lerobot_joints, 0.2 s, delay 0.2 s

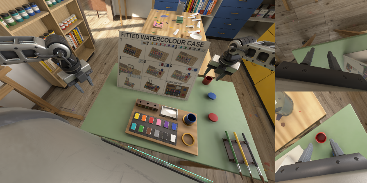R joints 84 24 -106 49 -91 64 -136, 626 -236 78, 19 -5 -98, -27 -96 0, 56. L joints 67 90 -85 127 -101 76 -71, 300 360 112, 0 0 -100, 94 -34 0, 44. Torso joints 468. Base. Head 20 56. Camera 107 24 509, 53 19 -83, 34 -94 0
{"right_j1.pos": 83.8, "right_j2.pos": 23.8, "right_j3.pos": -105.6, "right_j4.pos": 49.4, "right_j5.pos": -90.7, "right_j6.pos": 64.0, "right_j7.pos": -136.2, "right_grip.pos": 51, "left_j1.pos": 66.6, "left_j2.pos": 89.8, "left_j3.pos": -84.7, "left_j4.pos": 127.4, "left_j5.pos": -101.5, "left_j6.pos": 75.6, "left_j7.pos": -71.0, "left_grip.pos": 40, "t1.pos": 468.0, "forward.pos": 0.0, "left.pos": 0.0, "turn_left.pos": 0.0, "pan.pos": 20.0, "tilt.pos": 56.0}

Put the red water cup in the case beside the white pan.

{"right_j1.pos": 82.3, "right_j2.pos": 22.0, "right_j3.pos": -105.4, "right_j4.pos": 45.5, "right_j5.pos": -90.7, "right_j6.pos": 62.7, "right_j7.pos": -138.1, "right_grip.pos": 51, "left_j1.pos": 66.6, "left_j2.pos": 89.7, "left_j3.pos": -84.7, "left_j4.pos": 127.4, "left_j5.pos": -101.4, "left_j6.pos": 75.6, "left_j7.pos": -71.0, "left_grip.pos": 40, "t1.pos": 468.0, "forward.pos": 0.0, "left.pos": 0.0, "turn_left.pos": 0.0, "pan.pos": 19.9, "tilt.pos": 55.9}
